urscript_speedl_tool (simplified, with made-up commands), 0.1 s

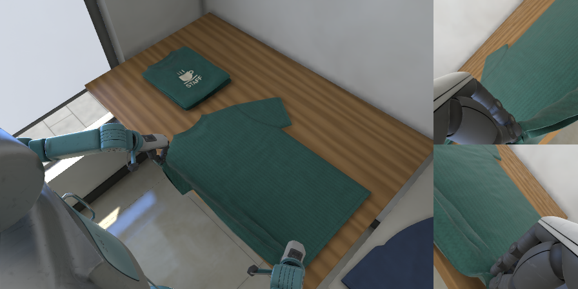R 152 1005 308, 0 100 2, 49 -1 87, 0, tips 14 35 125, 22 49 125, 4 50 126. L -230 915 622, 1 100 1, -77 2 -63, 0, tips 12 -43 124, 21 -43 123, 3 -50 126. Base. Camera 1888, -4 80 59, 100 6 0

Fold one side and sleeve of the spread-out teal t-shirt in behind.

right: speedl(in_tool([-0.010, 0.045, -0.014, 0.12, 0.03, 0.40]), a=5)
right: rq_move(255)
right: set_thumb([0.000, 0.000, 0.000])
right: set_index([0.000, 0.000, 0.000])
right: set_middle([0.000, 0.000, 0.000])
left: speedl(in_tool([-0.005, -0.107, -0.046, 0.00, 0.00, 0.00]), a=5)
left: rq_move(255)
left: set_thumb([0.000, 0.000, 0.000])
left: set_index([0.000, 0.000, 0.000])
left: set_middle([0.000, 0.000, 0.000])
set_base([0.000, 0.000, 0.00])
